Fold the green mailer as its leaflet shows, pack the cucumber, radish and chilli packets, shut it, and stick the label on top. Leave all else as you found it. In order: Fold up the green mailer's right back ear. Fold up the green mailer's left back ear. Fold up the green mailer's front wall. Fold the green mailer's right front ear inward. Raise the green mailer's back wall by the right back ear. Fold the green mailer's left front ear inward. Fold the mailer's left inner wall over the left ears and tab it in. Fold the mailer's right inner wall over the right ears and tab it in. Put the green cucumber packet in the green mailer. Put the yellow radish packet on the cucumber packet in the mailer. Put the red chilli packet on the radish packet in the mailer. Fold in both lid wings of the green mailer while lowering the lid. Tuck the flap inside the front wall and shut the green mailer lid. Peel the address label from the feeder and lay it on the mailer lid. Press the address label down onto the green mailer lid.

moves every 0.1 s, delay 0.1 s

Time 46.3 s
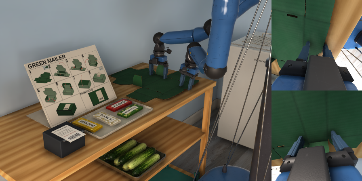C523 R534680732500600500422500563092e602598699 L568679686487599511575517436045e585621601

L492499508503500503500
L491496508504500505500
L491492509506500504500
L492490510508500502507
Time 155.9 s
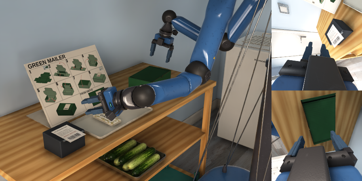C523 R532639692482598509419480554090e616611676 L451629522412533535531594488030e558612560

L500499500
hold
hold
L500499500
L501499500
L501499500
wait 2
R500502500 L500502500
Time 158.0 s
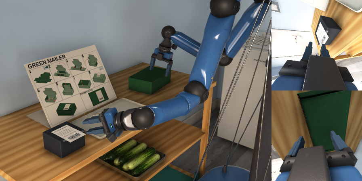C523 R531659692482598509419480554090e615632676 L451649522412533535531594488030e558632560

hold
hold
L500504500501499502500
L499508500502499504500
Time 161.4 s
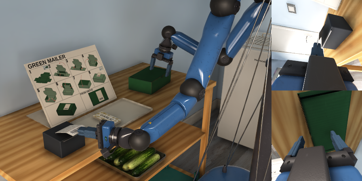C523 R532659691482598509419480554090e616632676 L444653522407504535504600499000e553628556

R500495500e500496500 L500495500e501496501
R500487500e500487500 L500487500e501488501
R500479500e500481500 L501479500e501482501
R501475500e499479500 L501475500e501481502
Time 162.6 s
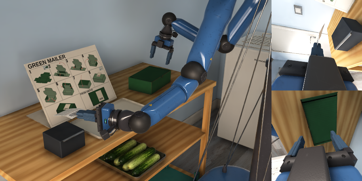C523 R532642691482598509419480554090e616614676 L444636522407504535504600499000e553611556

hold
hold
L501498508
R501499500500500500460 L501497519500502501500
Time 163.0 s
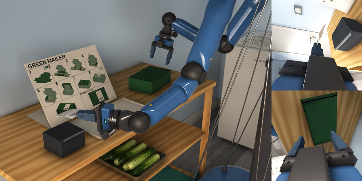C523 R532642691482598509419480554090e616614676 L444636522407504535504600499000e553611556

R501500504500500500460 L502498533501503501500
R500501509499500499460 L502498546502504501500
R500501514499500498500 L502498554502503501500
R501501519499500497460 L501497556501502501500
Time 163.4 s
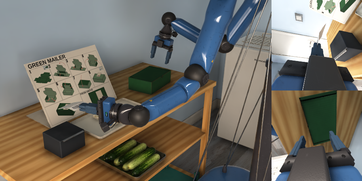C523 R532642694483598508418481555075e615614677 L445635539408502540502600501000e557616564

R501503522498500497460 L502498556
R500503523498500497465 L502498555501500501500
R499505522498500496500 L503497555501499501500
R498507521498500496500 L505495555501498501500
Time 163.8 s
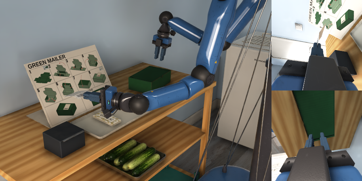C523 R532643704488599506417487555019e613612681 L446634563408501540502600502000e567622578

R496509520499500497500 L508494554501497501500
R495510520499500497500 L510493554501497501500
R495511518499500497500 L512492553501497501500
R494512517499500497500 L515491552501497502500
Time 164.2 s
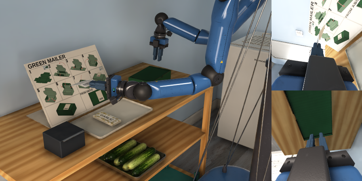C523 R530648713493600503417493555018e608609686 L450632588407499536501600503000e580624587

R493513516498500497500 L518491550502496502500
R492513516498500497500 L521490550502495502500
R493511513499500497500 L523490549502496501500
R495508511 L525492548502496501500
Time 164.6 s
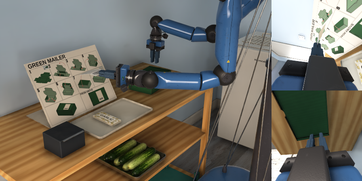C523 R527654720499600500417499555018e603604691 L458628610404497529498600505000e593624589

R498505506500500499500 L527493547502496501500
R500501502 L528496546502496500500
L528499546502496499500
L528503547502497499500
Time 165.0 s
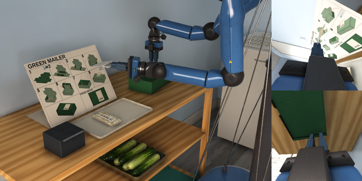C523 R526655722500600500417500555018e600601693 L471626631403496523498600508000e600623584

L527507547501499499500
L527511547500499498500
L528513546499499497500
L530514545499500497500
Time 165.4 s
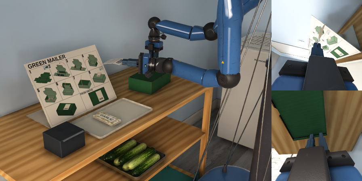C523 R526655722500600500417500555018e600601693 L483630652402498519500600509000e595623580

L531514543498501497500
L533514541497501497500
L535514540497501497500
R500500500 L536513539497501497500
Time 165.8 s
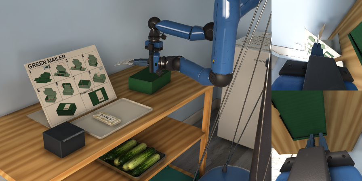C523 R526655722500600500417500555018e600601693 L498636670402503520504600506000e588624585

L538513537496501498500
L540513535496502498500
L542513532496502498500
L544513530495502498500
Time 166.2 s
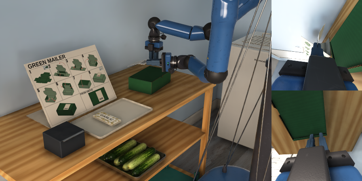C523 R526656722500600500417500555018e600601693 L516642686403507521507600500000e585624594

L538512525496501499500
L528510518497501499500
L516507510498501499500
L506503504
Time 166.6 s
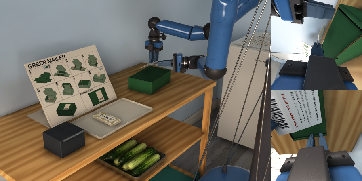C523 R526656722500600500417500555018e600601693 L531647696403509522508599494000e586623604

hold
hold
hold
L500503500
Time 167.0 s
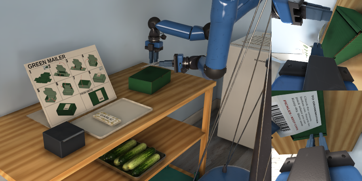C523 R526656722500600500417500555018e600601693 L532647696403510523509599494000e586623605

L499506499
L499510499499500499500
R499500499 L499513499
R496500494 L499513499500500499500
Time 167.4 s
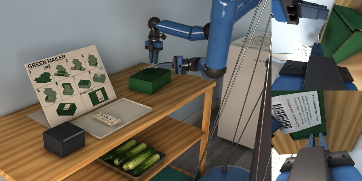C523 R526656722500600500417500555018e600601693 L531652696403511522510599493000e586623606

R492499489 L500513499500500499500
R488499483 L501513499499500499500
R485499478 L502512499499500499500
R483500475 L502510498
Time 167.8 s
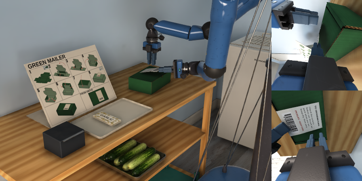C523 R522656716500600500417500555018e598600691 L532657695403512522511599492000e586623607

R484501476 L501508499500500499500
R488508482
R492516488 L500501500
R496515494
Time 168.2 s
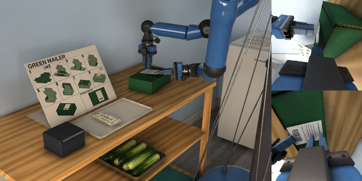C523 R515660707500600500417500555018e592596687 L532659695403513522512599493000e586623608

R499510498
R500507500
R500506500 L501499499500500500514
R500506500 L501497499
